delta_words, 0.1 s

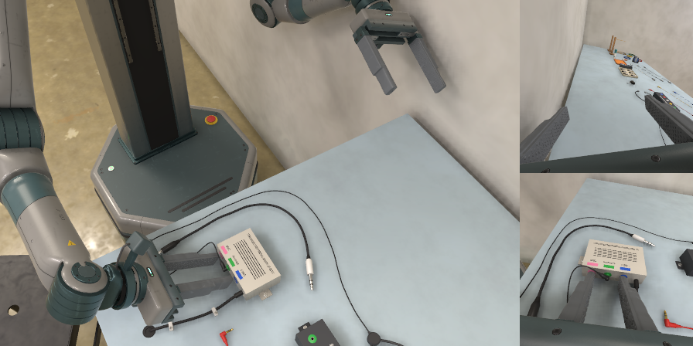R -69 809 381, 69 60 40, 51 0 -86, 40. L 298 653 690, 33 25 -91, -84 -36 -41, 128. Camera 832, 1 80 59, 100 -1 0

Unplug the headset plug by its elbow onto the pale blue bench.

R right 2 down 3 away 2 tipaway 0 L right 0 tipaway 0
